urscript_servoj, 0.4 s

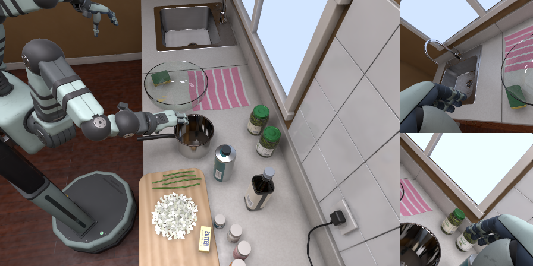R joints 166 7 -94 116 -70 -15 -12, 309 -522 300, 31 10 -94, 85 -46 24, 81, tips 13 -10 103, 18 89 104, 3 90 105, -11 90 102. L joints 159 -15 62 59 75 -45 -18, 462 -72 401, 0 0 -100, -100 0 0, 81, tips 13 10 103, 18 -89 104, 3 -89 105, -11 -90 102. Torso joints 759. Camera -43 -899 965, 47 34 -81, 60 -80 1
servoj([2.8912, 0.1142, -1.6364, 2.0207, -1.2210, -0.2606, -0.2153]) # right
rq_move(0) # right
set_thumb([0.013, -0.010, 0.103]) # right
set_index([0.018, 0.089, 0.104]) # right
set_middle([0.003, 0.090, 0.105]) # right
set_ring([-0.011, 0.090, 0.102]) # right
servoj([2.7731, -0.2594, 1.0799, 1.0343, 1.3076, -0.7817, -0.3088]) # left
rq_move(0) # left
set_thumb([0.013, 0.010, 0.103]) # left
set_index([0.018, -0.089, 0.104]) # left
set_middle([0.003, -0.089, 0.105]) # left
set_ring([-0.011, -0.090, 0.102]) # left
set_torso([0.759])

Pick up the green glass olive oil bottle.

servoj([2.7877, 0.2877, -1.6200, 2.0448, -1.2008, 0.1062, -0.0688]) # right
servoj([2.7743, -0.2611, 1.0768, 1.0299, 1.3079, -0.7863, -0.3124]) # left
set_torso([0.758])
